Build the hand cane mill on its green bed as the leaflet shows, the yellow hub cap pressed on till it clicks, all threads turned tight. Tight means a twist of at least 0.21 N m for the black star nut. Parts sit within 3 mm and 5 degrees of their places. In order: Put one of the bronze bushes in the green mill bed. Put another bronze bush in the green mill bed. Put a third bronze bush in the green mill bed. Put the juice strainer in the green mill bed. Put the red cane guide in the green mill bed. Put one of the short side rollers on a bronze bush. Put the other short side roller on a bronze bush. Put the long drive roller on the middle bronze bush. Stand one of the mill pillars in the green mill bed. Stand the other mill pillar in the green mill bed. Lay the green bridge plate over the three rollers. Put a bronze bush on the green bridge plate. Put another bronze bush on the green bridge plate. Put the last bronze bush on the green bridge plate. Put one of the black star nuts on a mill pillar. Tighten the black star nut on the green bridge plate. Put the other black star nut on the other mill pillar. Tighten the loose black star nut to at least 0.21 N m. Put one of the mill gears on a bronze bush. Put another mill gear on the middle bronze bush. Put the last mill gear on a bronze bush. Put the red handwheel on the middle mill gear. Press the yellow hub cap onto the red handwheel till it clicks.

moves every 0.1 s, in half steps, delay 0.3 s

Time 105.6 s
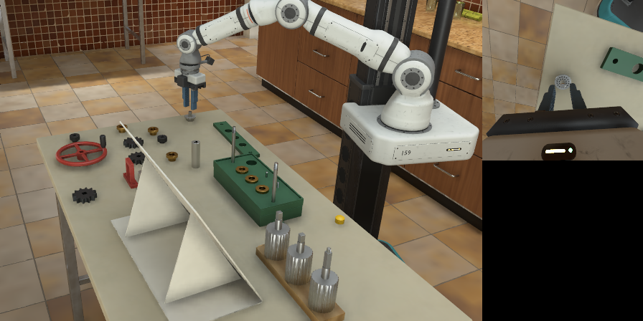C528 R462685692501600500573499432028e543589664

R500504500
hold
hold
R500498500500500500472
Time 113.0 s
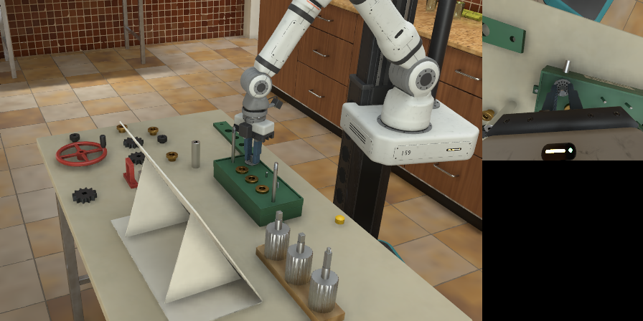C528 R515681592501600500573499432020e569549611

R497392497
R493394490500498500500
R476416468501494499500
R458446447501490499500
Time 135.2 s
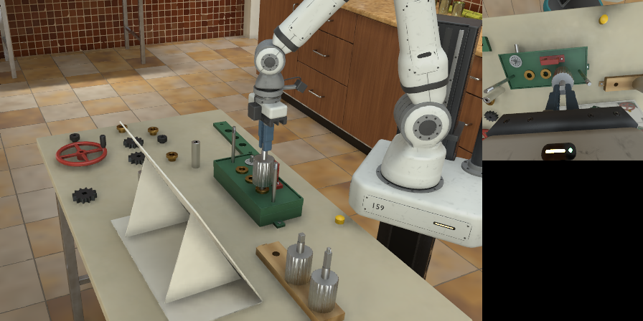C528 R521652553502600500546499411011e586527549

hold
hold
R500500500
R502508500
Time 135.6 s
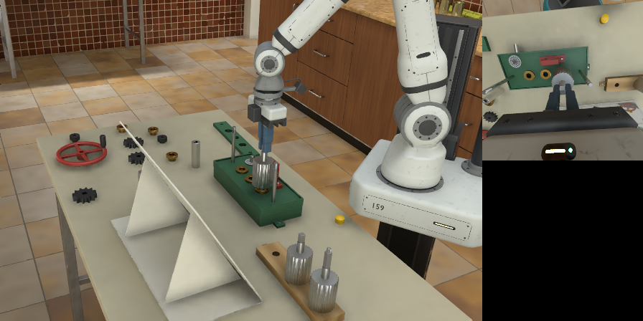C528 R521653553502600500546499411011e585527549

R502512500
R500506500
R502500500
hold
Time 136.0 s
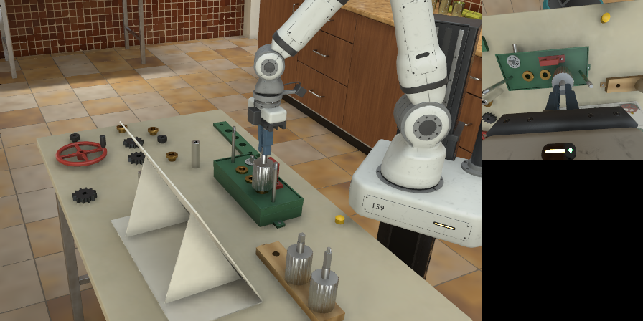C528 R521655553502600500546499411011e584528549

hold
R502504500500500500510
R502504500500500500508
hold
hold
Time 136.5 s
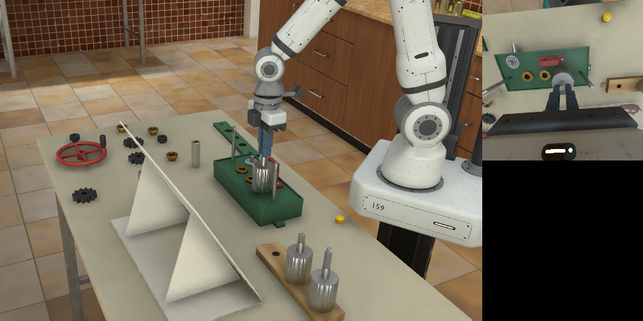C528 R520656553502600500546499411011e582528549

R500502500
hold
hold
hold
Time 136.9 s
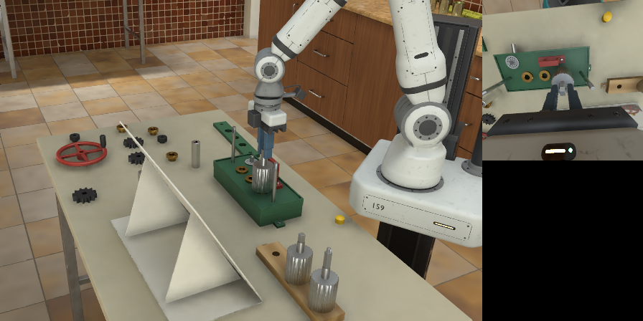C528 R521656553502600500546499411019e582528549

R500482500500500500509
R501462496
R506448483
R509446463
R513468435
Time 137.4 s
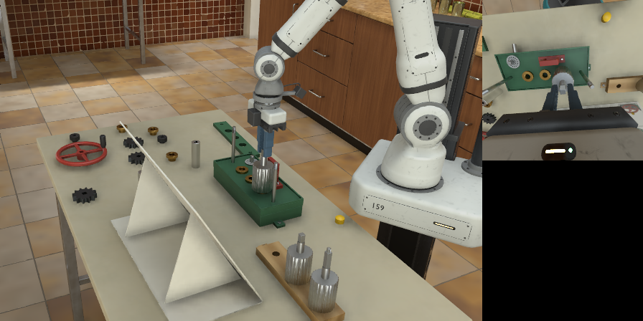C528 R520654553502600500546499411020e583528549

R520494410
R522508396500502500500
R522510392
R524514392
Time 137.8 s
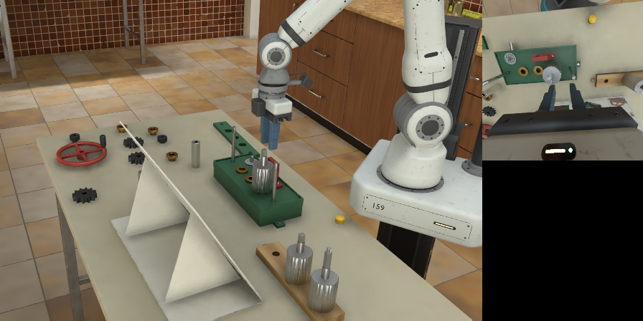C528 R523646543502600501546500411028e592526547

R524516392
R524516392
R522516392
R522516392
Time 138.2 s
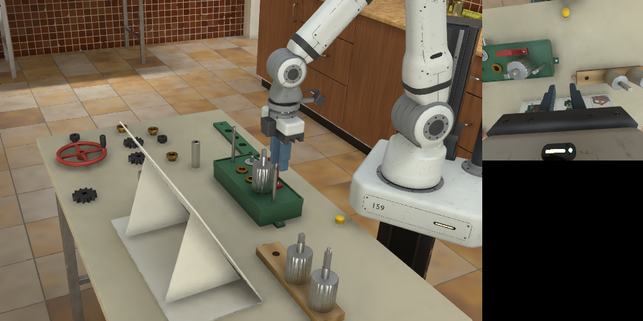C528 R528648520501600502545501411028e592526541

R522516392498502500500
R524516394
R521516400
R517512421
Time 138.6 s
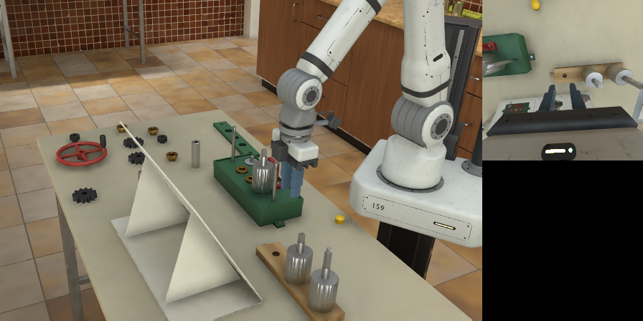C528 R533651498501600502545501411028e589527534

R511508447
R506504473
hold
R500500498498500502500
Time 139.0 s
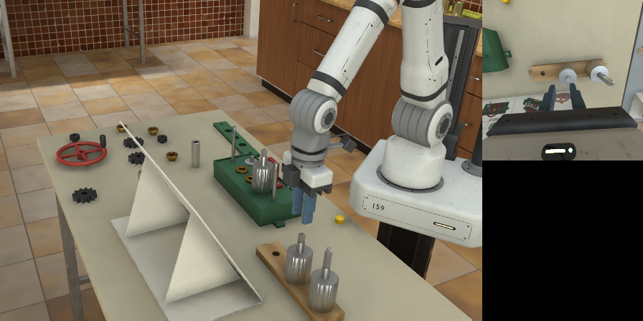C528 R537654479501600502544501410028e586530524

hold
hold
R498512500
R498528500
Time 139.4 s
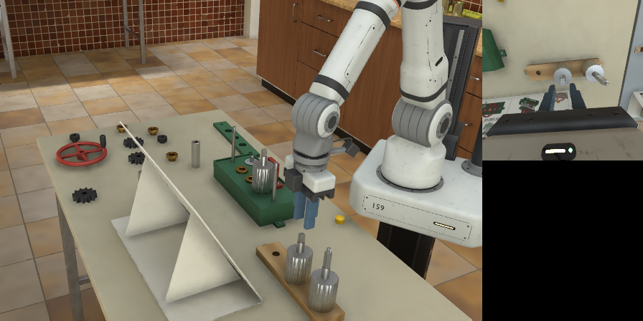C528 R537655477500600501544501410028e585531522

R498540500
R500544500
R500536502
R502526502
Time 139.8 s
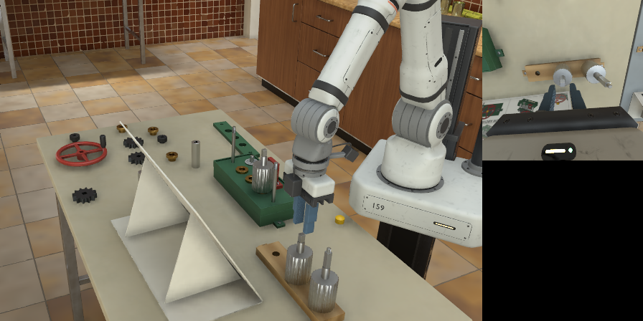C528 R537658477500600501544501410028e584531521

R500512500
hold
hold
R500500500
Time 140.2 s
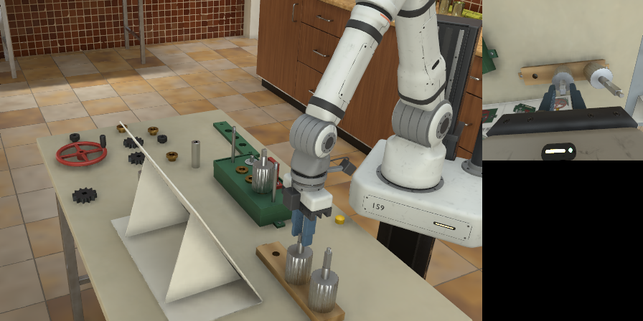C528 R537665477500600501544501410028e580534517

R500500500500500500472
hold
hold
hold
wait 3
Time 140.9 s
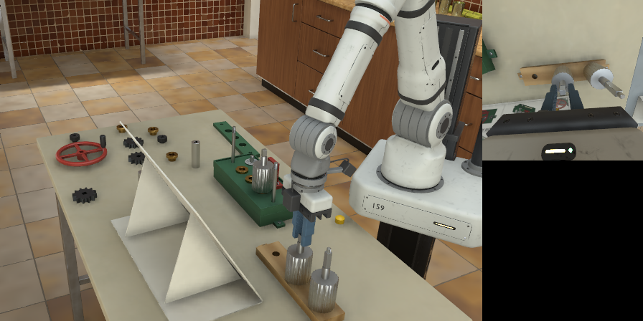C528 R537666477500600501544501410017e579534517

hold
R500480500
R496460503
R480436513
R460428531
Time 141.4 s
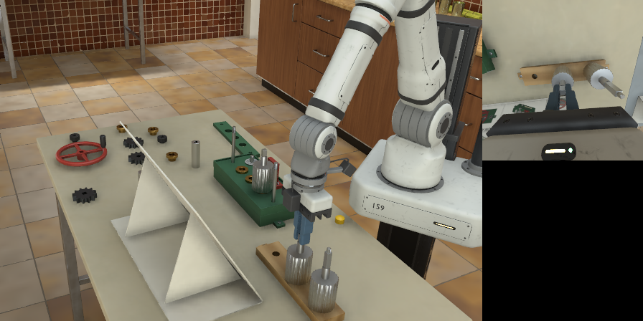C528 R537666477501600501544500410011e579534517

R435434552
R419454564
R416474574
R421482580
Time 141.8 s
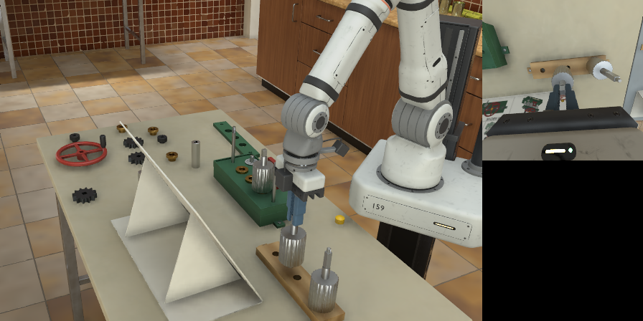C528 R531655481501600501544501410010e583532522

R426482587
R433480592
R441480597
R448480600
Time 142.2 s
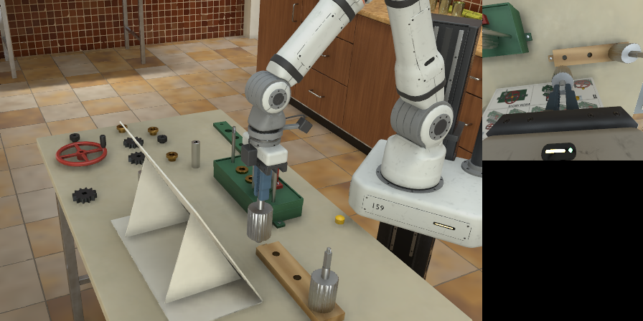C528 R514651497501600501544500410011e578532528

R458478605
R469478609500498500500
R479480612
R487480613
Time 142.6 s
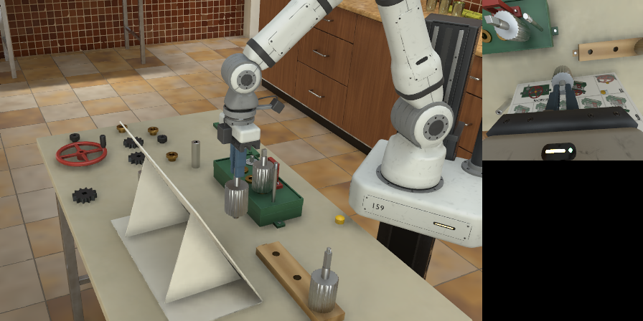C528 R502649517501600500544500410011e573532535

R499480613
R509480612
R517484613
R523488612
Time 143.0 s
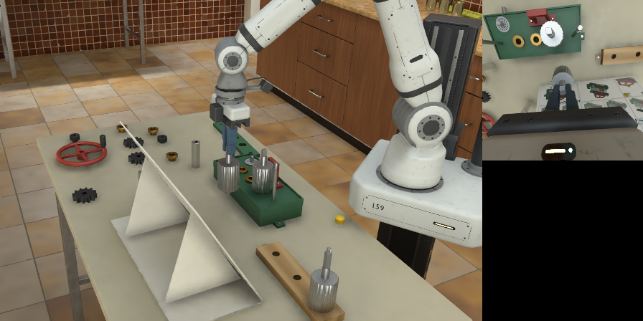C528 R498647540501600500545499411011e572532544

R530494607
R535498600
R528502576
R521502551
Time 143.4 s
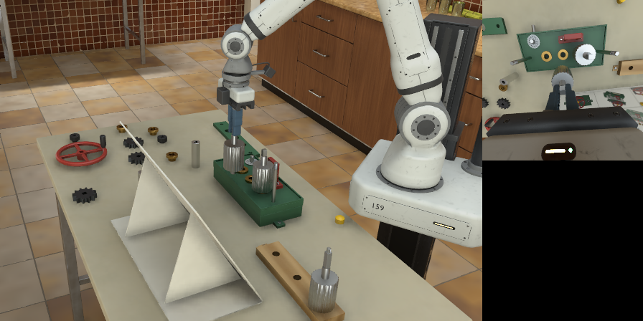C528 R502646564501600500545499411011e575531552

R511498524
hold
hold
hold
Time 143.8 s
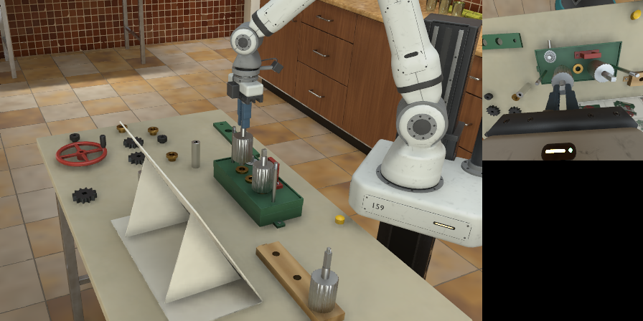C528 R508648578501600500545499411011e577531557

hold
hold
R502488500
hold
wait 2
